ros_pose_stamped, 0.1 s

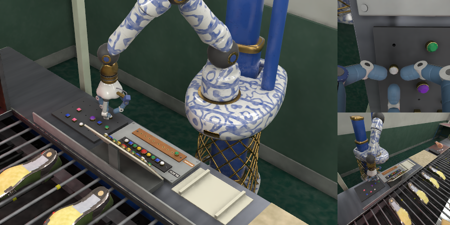R 301 -329 20, -2 -4 -100, 67 -74 1, 22, tips 0 -19 133, 16 10 133, -17 10 133. Base. Camera 1563 471 1068, -75 -34 -57, -42 91 2
pose: {position: {x: 0.3014, y: -0.3293, z: 0.0198}, orientation: {x: 0.933, y: 0.360, z: -0.019, w: 0.015}}
gripper: {position: 0.0220}
thumb: {thumb_x: 0.0000, thumb_y: -0.0189, thumb_z: 0.1325}
index: {index_x: 0.0162, index_y: 0.0096, index_z: 0.1326}
middle: {middle_x: -0.0166, middle_y: 0.0098, middle_z: 0.1326}
base: {forward: 0.0000, left: 0.0000, turn_left: 0.000}

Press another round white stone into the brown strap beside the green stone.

pose: {position: {x: 0.3011, y: -0.3289, z: 0.0064}, orientation: {x: 0.933, y: 0.360, z: -0.019, w: 0.015}}
gripper: {position: 0.0224}
thumb: {thumb_x: 0.0000, thumb_y: -0.0191, thumb_z: 0.1326}
index: {index_x: 0.0158, index_y: 0.0096, index_z: 0.1319}
middle: {middle_x: -0.0167, middle_y: 0.0099, middle_z: 0.1327}
